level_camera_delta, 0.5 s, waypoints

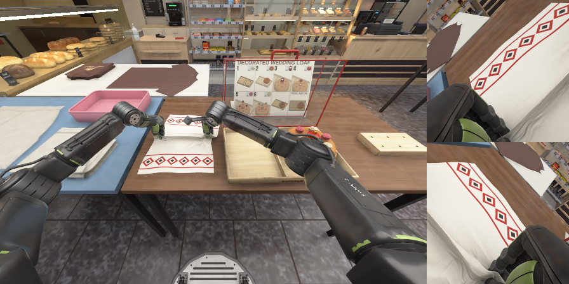R -31 456 515, -1 100 4, -28 -4 96, 0, tips 17 34 122, 21 47 124, 4 42 124, -12 47 122, -27 88 109. L -248 457 511, 1 100 4, -22 4 -97, 0, tips 15 -32 123, 21 -45 124, 4 -45 124, -12 -47 122, -28 -49 109. Base. Camera 480, 0 70 71, 100 0 0

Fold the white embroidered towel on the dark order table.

R503406528520502506500t502528487i498482491m502494497r500501500l499500500 L496405531521503495500t504470487i498516491m501507496r500500500l500499500 B500500500
